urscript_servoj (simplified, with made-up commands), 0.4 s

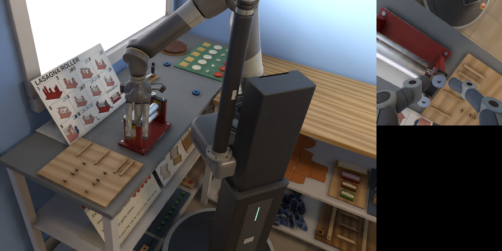R joints -52 6 12 126 -18 56 -109, 244 355 1033, 2 -1 -100, -94 33 -2, 30, tips 0 -28 176, 30 122 159, 0 26 178, -30 123 159. Torso joints 779. Base. Camera -822 657 1870, 71 -35 -62, -38 -92 8
servoj([-0.9074, 0.1107, 0.2109, 2.2013, -0.3191, 0.9694, -1.9047])
rq_move(204)
set_thumb([0.000, -0.028, 0.176])
set_index([0.030, 0.122, 0.159])
set_middle([0.000, 0.026, 0.178])
set_ring([-0.030, 0.123, 0.159])
set_torso([0.779])
set_base([0.000, 0.000, 0.0000])

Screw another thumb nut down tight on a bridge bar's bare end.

servoj([-0.8338, 0.1071, 0.2811, 2.2179, -0.3100, 0.9391, -2.6603])
rq_move(205)
set_thumb([0.000, -0.028, 0.175])
set_index([0.030, 0.126, 0.156])
set_ring([-0.030, 0.125, 0.156])
set_base([0.000, 0.000, -0.0002])
